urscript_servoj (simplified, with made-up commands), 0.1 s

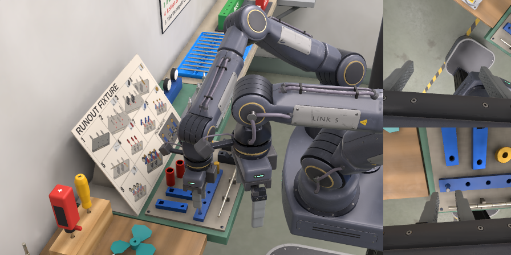R joints -38 70 25 74 -41 63 79, 371 216 876, 0 0 -100, -2 -100 0, 26. L joints -23 -31 -33 110 -36 93 16, 210 415 1110, 0 0 -100, 42 -91 0, 110. Torso joints 516. Base. Camera 102 1078 1775, 25 -76 -59, -96 -28 -4
right: servoj([-0.6662, 1.2221, 0.4297, 1.2915, -0.7174, 1.0938, 1.3757])
right: rq_move(194)
left: servoj([-0.4075, -0.5387, -0.5682, 1.9262, -0.6310, 1.6292, 0.2846])
left: rq_move(0)
set_torso([0.516])
set_base([0.000, 0.000, 0.0000])

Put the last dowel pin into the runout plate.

right: servoj([-0.6642, 1.2226, 0.4284, 1.2947, -0.7185, 1.0897, 1.3758])
right: rq_move(193)
